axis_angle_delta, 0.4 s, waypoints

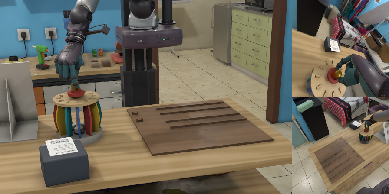R 620 -353 191, 0 0 -100, 87 -49 0, 4, tips 3 32 125, 28 58 125, 7 45 69, -10 41 62, -22 41 57. Base. Camera 1966 -395 561, -93 20 -30, 21 98 -3

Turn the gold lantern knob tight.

position: 0.0 0.0 0.0; gripper: 0.0; thumb: 1.6 1.4 -0.6; index: -0.9 -1.3 -0.7; middle: 0.0 0.0 -0.1; little: 0.0 0.0 0.0
